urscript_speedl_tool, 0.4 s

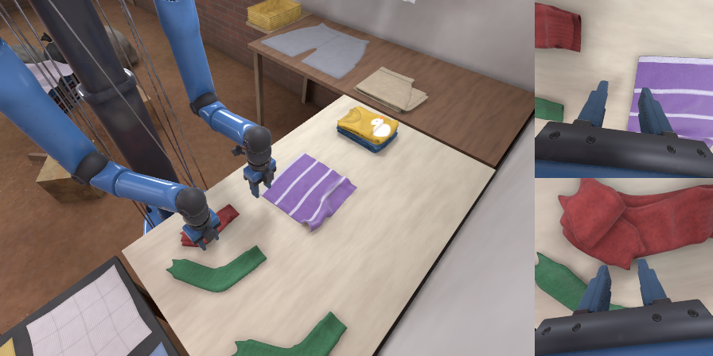R -201 785 371, 0 100 0, 72 0 69, 39. L -34 720 525, 1 100 0, 72 0 69, 44. Base. Camera 1566, -1 78 62, 100 2 0

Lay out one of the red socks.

speedl(in_tool([0.009, 0.001, 0.040, 0.00, 0.00, 0.00]), a=5) # right
rq_move(157) # right
speedl(in_tool([0.000, 0.000, 0.000, 0.00, 0.00, 0.00]), a=5) # left
rq_move(136) # left
set_base([0.000, 0.000, 0.000])
